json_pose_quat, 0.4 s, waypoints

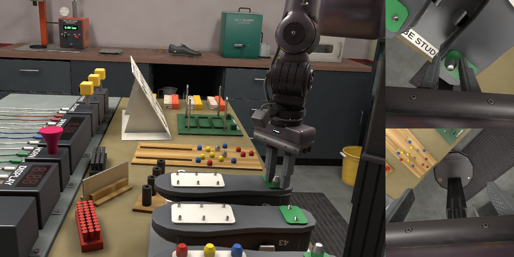R 376 23 589, 0 0 -100, 0 -100 0, 110. L 16 589 154, 0 0 -100, 97 -25 0, 27. Base. Camera -238 1269 487, 54 -78 -32, -81 -58 5
{"right": {"position": [0.376, 0.023, 0.589], "rotation": [0.000, 1.000, 0.000, 0.000], "gripper": 0.110}, "left": {"position": [0.016, 0.589, 0.154], "rotation": [0.000, 0.789, 0.614, 0.000], "gripper": 0.027}, "base": [0.000, 0.000, 0.000]}

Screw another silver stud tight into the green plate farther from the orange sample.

{"right": {"rotation": [0.001, 1.000, 0.000, 0.000]}, "left": {"position": [0.016, 0.589, 0.153], "gripper": 0.000}}
